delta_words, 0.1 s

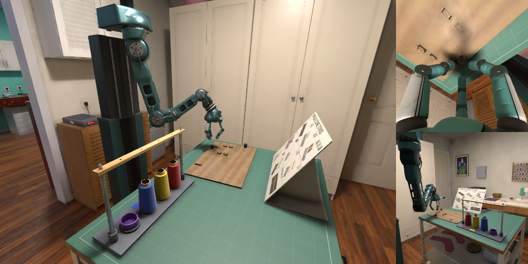R 85 365 998, 0 100 0, -99 0 17, 32, tips 0 -25 152, 21 12 152, -21 12 152. Base. Camera 452, 0 32 95, 100 0 0

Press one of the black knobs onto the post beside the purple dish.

R down 3 away 3 tipaway 0 open 1t500500500i500500500m499500500 B500500500
